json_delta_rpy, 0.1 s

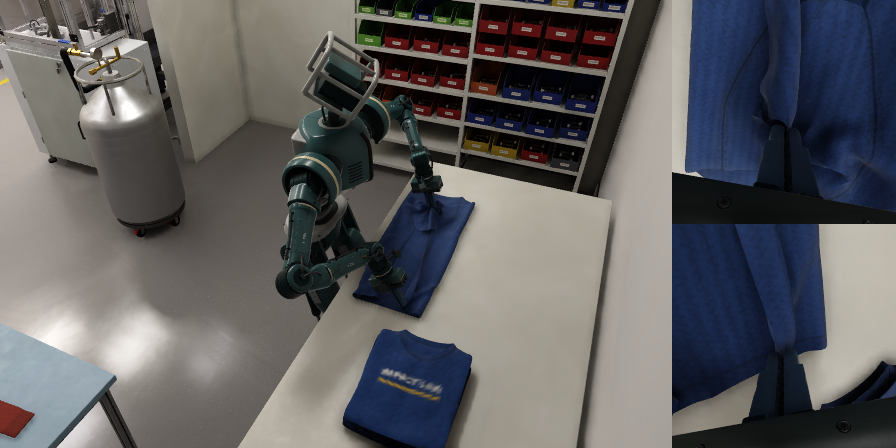R 365 -236 836, 51 -1 -86, 86 2 51, 3. L 305 279 852, 31 0 -95, -95 -1 -31, 3. Base. Camera 732 -1418 2156, -35 70 -63, 90 43 -3

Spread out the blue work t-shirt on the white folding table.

{"right": {"position": {"x": -1.6, "y": -0.2, "z": -0.2}, "rotation": {"roll": 0.0, "pitch": 0.4, "yaw": 0.0}, "grip": 0.01}, "left": {"position": {"x": -0.9, "y": 0.3, "z": -0.4}, "rotation": {"roll": 0.0, "pitch": 0.1, "yaw": 0.0}, "grip": 0.01}}
